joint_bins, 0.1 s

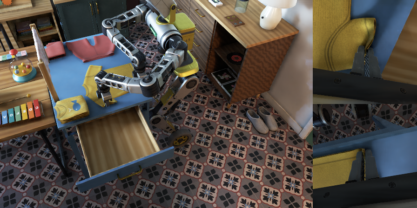R joints 88 -11 -103 102 -94 78 -68, 241 119 794, 0 0 -100, -4 100 0, 4. L joints 89 42 -102 93 88 -77 54, 475 199 794, 0 0 -100, -4 100 0, 5. Torso joints 323. Base. Camera 569 1227 1949, -24 -61 -76, -93 36 0

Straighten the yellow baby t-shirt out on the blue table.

128 129 128 129 128 128 128 15 128 128 128 128 128 128 129 15 128 128 128 128
